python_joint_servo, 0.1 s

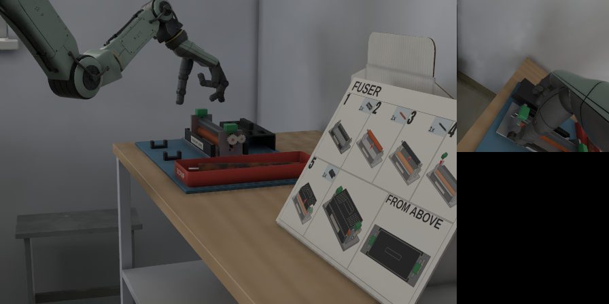R joints -35 34 86 -25 -91 34, 678 324 133, 0 -3 -100, 99 -12 1, 85, tips 19 -3 150, 25 116 151, 5 85 143, -13 48 79. Torso joints 646. Base. Camera -44 -1432 411, 41 89 -22, 91 -42 1
arm.servo_j([-0.604, 0.594, 1.498, -0.434, -1.586, 0.598])
arm.gripper.move(0.085)
arm.move_thumb(0.019, -0.003, 0.150)
arm.move_index(0.025, 0.116, 0.151)
arm.move_middle(0.005, 0.085, 0.143)
arm.move_ring(-0.013, 0.048, 0.079)
torso.move(0.646)
base.move(0.000, 0.000, 0.000)

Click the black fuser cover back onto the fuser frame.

arm.gripper.move(0.115)
arm.move_thumb(0.019, -0.013, 0.147)
arm.move_index(0.031, 0.125, 0.149)
arm.move_middle(0.008, 0.120, 0.149)
arm.move_ring(-0.013, 0.049, 0.079)
